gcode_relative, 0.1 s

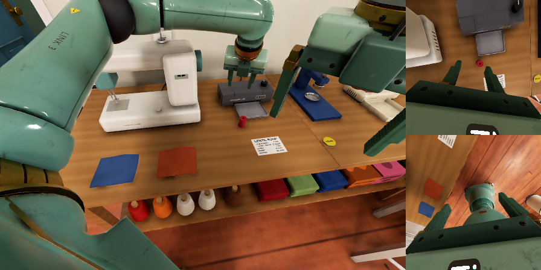R 411 13 329, -1 0 -100, 0 -100 0, 110. L 663 241 192, 30 15 -94, 39 -92 -2, 54. Camera 186 46 487, 54 39 -74, 59 -81 0

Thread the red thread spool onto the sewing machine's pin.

T2 G91 G1 X2.0 Y-9.3 Z-21.6 A0.1 B-0.2 C-0.5 S53.6
